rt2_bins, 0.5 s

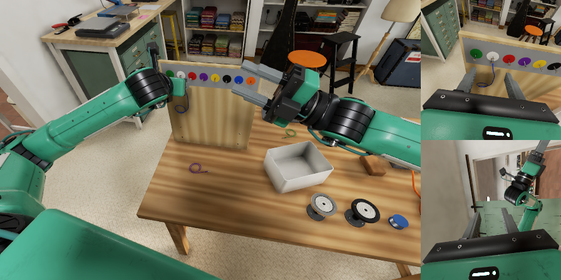R 472 82 494, -1 97 25, 4 25 -97, 44. L 628 322 349, 87 15 -46, 17 -99 -1, 61. Camera 131 28 684, 64 23 -73, 33 -94 0

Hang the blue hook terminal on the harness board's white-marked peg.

0 128 128 128 128 128 128 153 75 119 156 128 128 128 115
